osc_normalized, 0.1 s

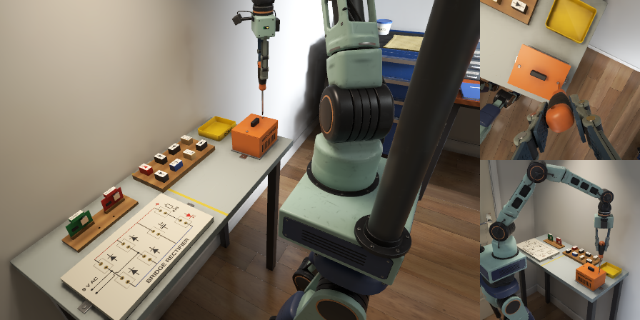R 425 -365 276, 1 -3 -100, 64 -77 3, 33. Base. Camera -75 551 655, 45 -67 -59, -85 -53 -4

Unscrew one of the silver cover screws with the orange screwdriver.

[0.000, 0.000, 0.000, 0.005, -0.001, -0.332, 0.65, 0.000, 0.000, 0.000]
